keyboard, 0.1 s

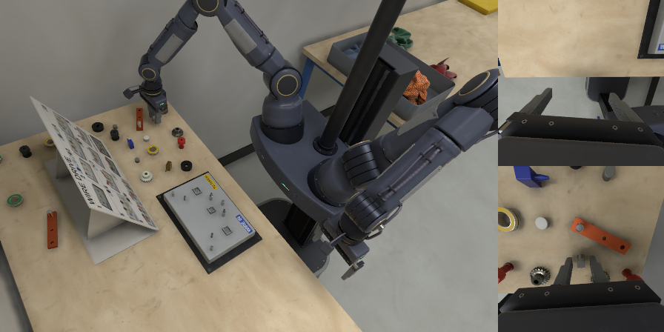R -225 914 950, 0 100 0, -67 0 74, 32. L 336 796 379, 0 100 0, -53 0 85, 110. Base. Camera 1791, 11 77 63, 99 -15 0

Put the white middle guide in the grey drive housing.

R> x32
